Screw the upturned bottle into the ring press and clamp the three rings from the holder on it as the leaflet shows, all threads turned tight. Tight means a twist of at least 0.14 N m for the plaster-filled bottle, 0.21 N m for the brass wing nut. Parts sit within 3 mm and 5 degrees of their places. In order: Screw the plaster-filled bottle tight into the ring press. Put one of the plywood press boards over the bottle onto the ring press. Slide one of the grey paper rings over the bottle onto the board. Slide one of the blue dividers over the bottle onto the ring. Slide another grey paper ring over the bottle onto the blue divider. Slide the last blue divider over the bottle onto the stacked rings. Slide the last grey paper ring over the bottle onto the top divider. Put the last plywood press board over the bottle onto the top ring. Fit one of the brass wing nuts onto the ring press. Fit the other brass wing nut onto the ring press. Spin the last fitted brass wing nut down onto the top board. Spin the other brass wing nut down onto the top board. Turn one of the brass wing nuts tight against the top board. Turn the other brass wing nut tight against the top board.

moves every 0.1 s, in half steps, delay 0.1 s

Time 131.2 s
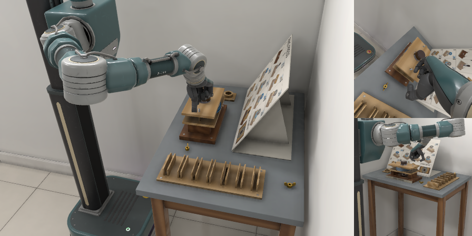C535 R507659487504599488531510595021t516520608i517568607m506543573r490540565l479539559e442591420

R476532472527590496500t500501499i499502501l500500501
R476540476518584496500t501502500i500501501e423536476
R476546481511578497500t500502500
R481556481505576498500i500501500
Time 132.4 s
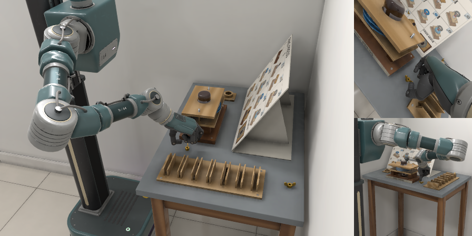C535 R498687477506600500599494508019t517523606i517571608m506543575r491540566l479539560e420617414

R499500502
hold
R501502503500498500500t500503500i500497500
R501512503500496500500t501505500i501495500
R501524503500494500500
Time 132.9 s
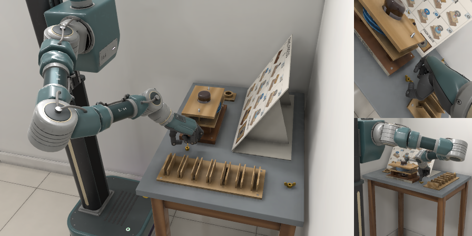C535 R499688477506600500599494509018t517524606i517570608m506543575r491540566l479539560e420617414

R499534502i501495500
R499534502i500495500
R499522502t500501500i500495500
Rt500502500i500495500
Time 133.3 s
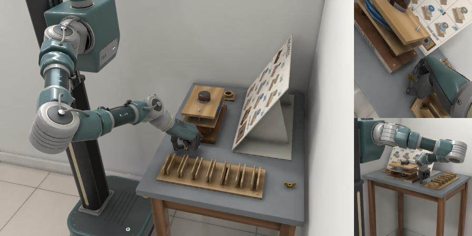C535 R499694476506600501599494511010t518528606i518564608m506543575r491540566l479539560e420620414

Rt500503500i501495500
Rt500504500i501495500
Rt500504500i501495500
Rt500504500i500495500
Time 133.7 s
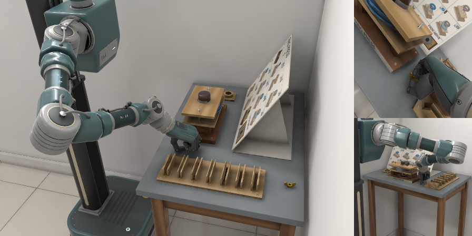C535 R499695476506600501599494511005t518531606i519558608m506543574r491540566l479539560e420620414

Rt500500499i500498499r500501499
Rt501503498i501496497m500500498r500501498l500500498
Rt501506496i502493495m500500497r500500497l501500497
R499498502t501507497m500500497r500500497
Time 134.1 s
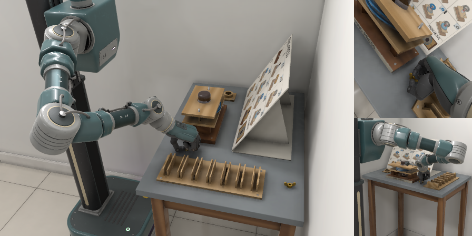C535 R499695476506600501599494511003t518532606i519556608m506543574r491540566l478539559e420620414

R499490502t500508497i501492496m500500497r499500497l501501497
R500478504m500500497r499500497
R502458505m500500497r500500497l500500498
R503440511i501491495m500500497r500500497l500500498
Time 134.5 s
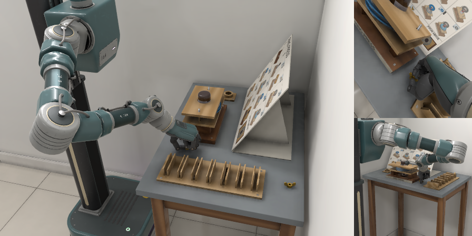C535 R499693476506600501599494511002t518533607i519557608m506543570r490540562l479540555e420619414

R509420518e511466497
R514410530t501507496m500500497r500501497l500501498e524460497
R524412544
R530422559m500500497r500501498l500501498
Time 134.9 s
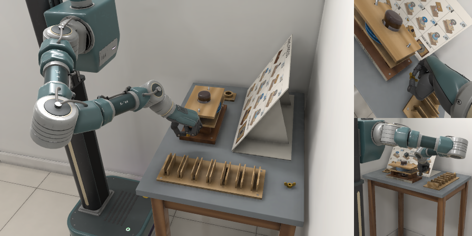C535 R501678479506600501599494511002t518533607i518557608m506544567r490540559l479540553e422613414

R536436566
R535450568
R528468555t500507496m500501498r500501499l500501499
R520480540
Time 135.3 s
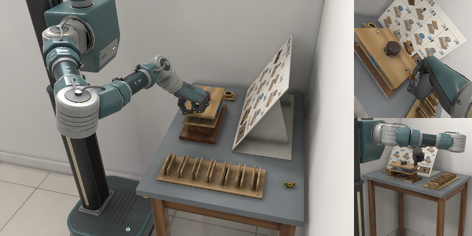C535 R508665491506600501599494511002t518533607i518557608m506544564r490541557l478541551e437610417

R510496519
R504504509m500501500r499501499
hold
R498502504
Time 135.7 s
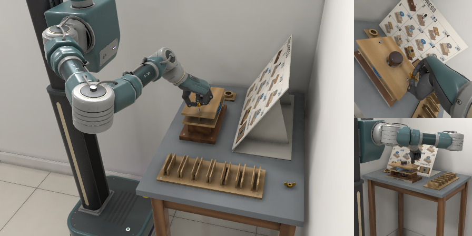C535 R511663496506600501599494511002t518533607i518557608m506545563r490542556l478542551e443610420

hold
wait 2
R499504502502500501500
R502508501504500502500
R502510501504500502500
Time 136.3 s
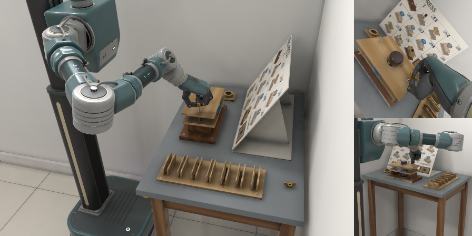C535 R511664496506600501599494511002t518533607i518557608m506545563r490543556l478542551e443611420

R500508500
R499508502502500501500
R499508502
hold
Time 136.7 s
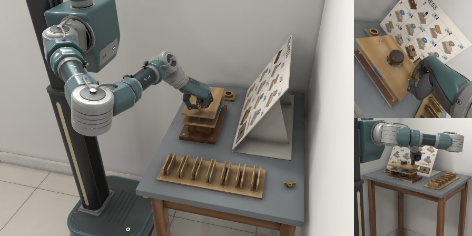C535 R511666496505600503599495511002t518533607i518557608m506545563r490543556l478542551e443612420

hold
hold
R498504504
R498508504e500498500
R498508504
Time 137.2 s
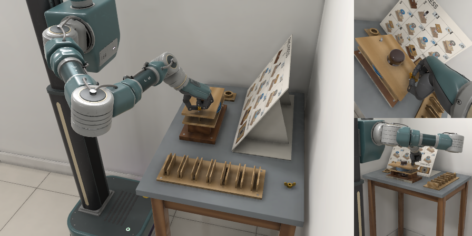C535 R511667496505600504599495511002t518533607i518557608m506545563r490543556l478542551e442612420

R499504502500504500500
R498504504500524500500
R496504503500548500500
R496504503500574500500
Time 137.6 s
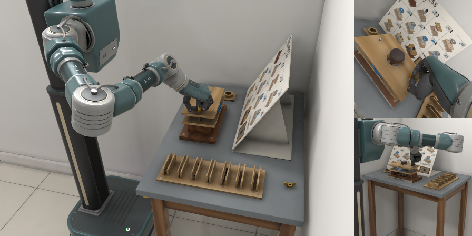C535 R511668496505600503600495506002t517534606i518557608m506545563r490543556l478542551e444613421

R496504503500592500500e577532556
R496504503498600499500
R496504503497602501500e586524576
R495504504499604502500e587492579
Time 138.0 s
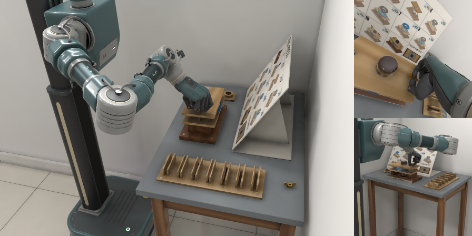C535 R510668496507600500587494451002t517534606i518557608m506545563r490543556l478542551e457619430

R495504504499604502500e588434577
R495504504499604502500e580402575
R495502504497596501500e562412571
R498502504497564501500e535446545
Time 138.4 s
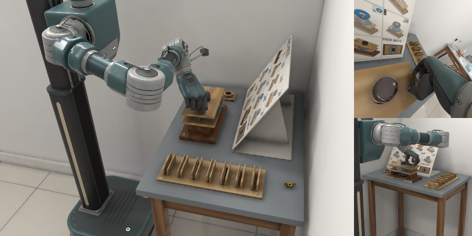C535 R510668496505600497535495407002t517534606i518557608m506545563r490543556l478542551e474610445

R498502504499528502500
hold
R499502502500502500500
hold
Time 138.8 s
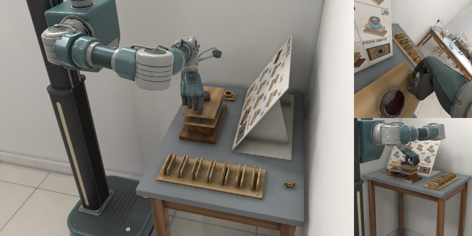C535 R509668496503600495507494400002t517534606i518557608m506545563r490543556l478542551e478603451

hold
R499500502
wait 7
Rt500504498i501493496
Rt500501499i500498499e502490501
R497502501t500499500i500501500
Rt500498500i500502500
Rt500497500i500502500
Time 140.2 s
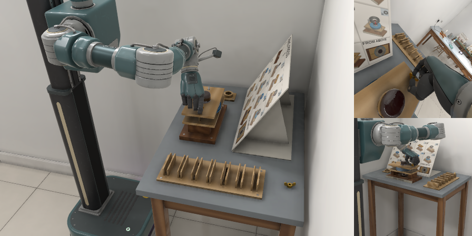C535 R509668496503600495507494400003t517533606i518558608m506545563r490543556l478542551e479602451

Rt500497500i500503500
Rt500494500i499508500m500499502r500499502l500499501
Rt499491501i498511500m500499506r500499504l500498504
Rt500493501m500498507r501497504l501497504
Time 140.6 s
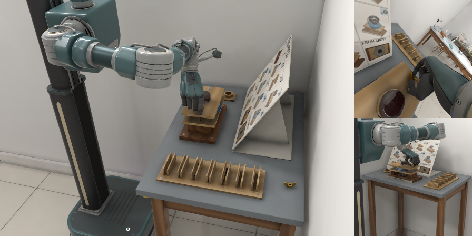C535 R509668496503600495507494400009t517529606i518562608m506545563r490542556l478542551e478602451

Rt500497500i499505499m500499507r500499506l501499505
Rm500500506r500499503
Rr500500503l500500503
Rr500500502
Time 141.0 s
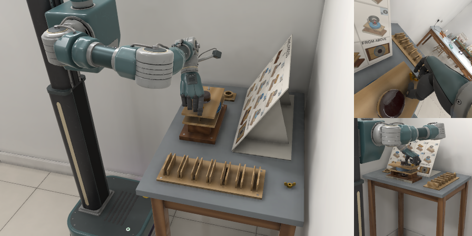C535 R509668496503600495507494400019t517523607i517571608m506543572r490540562l478540556e478602451

Rm500500501r500500502l500500502e502490501
Rr500500502
R500492504r500500502
R499486502l501500501e502468505
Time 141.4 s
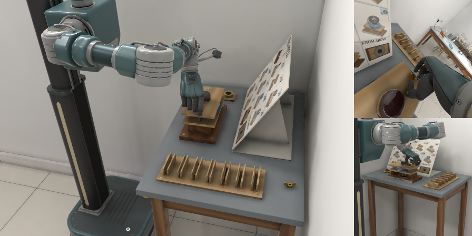C535 R509668496503600495507494400019t517523606i517571607m506544574r490540564l478540558e479600452

R501474489500498500500e492456489
R501470471501494498500
R504472444502486496500
R509478417500480496500
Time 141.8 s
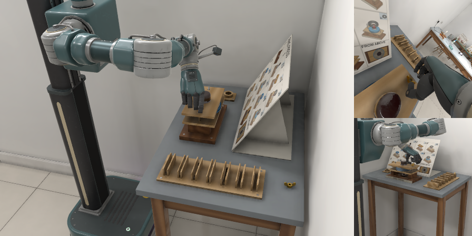C535 R510664494504600495509495401019t517523606i517571607m506544574r490540566l479540559e477594450

R512486391499476493500e423474415
R515494379499474493500e407478409
R524498380500474491500e402486415
R534504387502476492500e410502431
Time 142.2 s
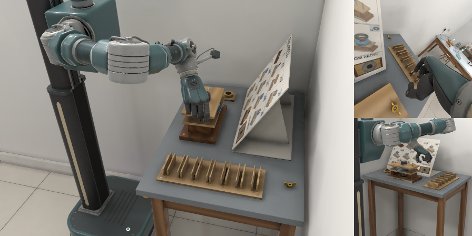C535 R512661474509600496524494403019t517523606i517571607m506544574r490540566l479540559e462589433

R552512396502480492500e429510450
R569520403502484492500e455512470
R581526409502488492500
R585526414502490492500
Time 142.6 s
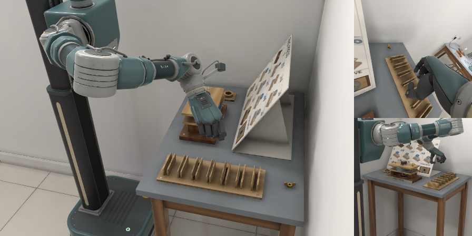C535 R522663452514599500537494407019t517523606i517571607m506544574r490540566l479540559e448590423

R587528415503490490500
R590530418503490490500e515526506
R589532429502492492500e532526517
R588536444501494494500e547530527
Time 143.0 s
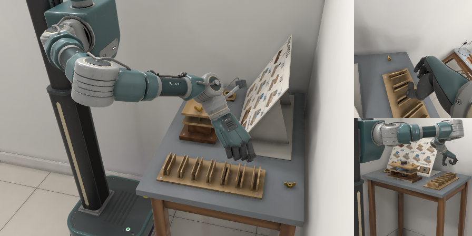C535 R539669433519598503544494410019t517523606i517571607m506544574r490540566l479540559e448595422

R586544466502496496500e556538536
R583546483502498496500e564540547
R580550499e570546557
R575546507
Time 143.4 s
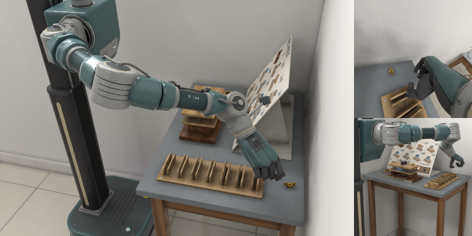C535 R556677424521598505547494412019t517523606i517571607m506544574r490540566l479540559e458601428

R565540518
R550534526
R532524526
R518514521
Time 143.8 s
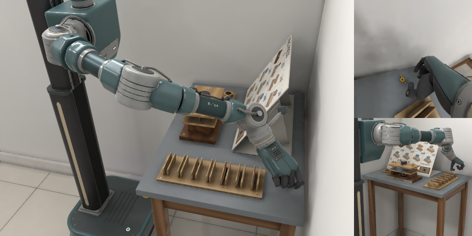C535 R569686425521598505547494412019t517523606i517571607m506544574r490540566l479540559e469609439

hold
hold
hold
R501512507t500503500i500497500
